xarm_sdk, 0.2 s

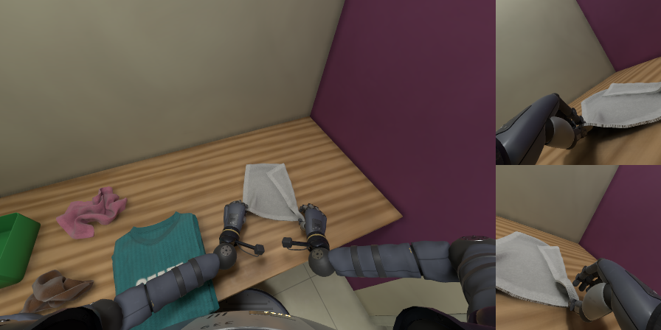R 439 -209 38, 50 8 -86, 84 -29 46, 22, tips 15 29 124, 22 66 126, 4 65 125, -13 68 122, -29 70 110. L 470 13 39, 60 -20 -78, -79 2 -61, 0, tips 17 -39 124, 22 -52 126, 3 -45 124, -12 -47 122, -28 -48 109. Base. Head 0 52. Camera 126 0 752, 62 0 -78, 0 -100 0
right.set_servo_cartesian([439.3, -209.2, 38.4, 152.0, -12.0, 77.2])
right.set_gripper_position(194)
right.move_thumb(15.1, 28.9, 124.1)
right.move_index(21.8, 66.4, 125.8)
right.move_middle(3.9, 65.3, 125.4)
right.move_ring(-13.4, 67.7, 122.2)
right.move_little(-29.1, 69.6, 109.7)
left.set_servo_cartesian([470.5, 12.7, 39.3, -141.8, -8.3, -98.2])
left.set_gripper_position(0)
left.move_thumb(16.5, -39.2, 124.4)
left.move_index(22.1, -51.6, 126.1)
left.move_middle(3.0, -44.7, 123.9)
left.move_ring(-12.4, -47.0, 122.0)
left.move_little(-27.9, -48.4, 109.3)
base.move(0.0, 0.0, 0.0)
head.move(-0.1, 51.6)

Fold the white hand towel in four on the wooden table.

right.set_servo_cartesian([439.2, -209.3, 38.4, 152.0, -12.0, 77.2])
right.set_gripper_position(337)
right.move_thumb(15.1, 20.9, 124.1)
right.move_index(20.8, 72.4, 124.8)
right.move_middle(3.9, 72.3, 125.4)
right.move_ring(-12.4, 72.7, 121.2)
right.move_little(-27.1, 74.6, 108.7)
left.set_servo_cartesian([470.4, 12.7, 39.4, -141.8, -8.3, -98.2])
left.move_thumb(20.8, -78.3, 101.2)
left.move_index(18.0, -26.3, 112.6)
left.move_middle(5.5, -37.0, 119.4)
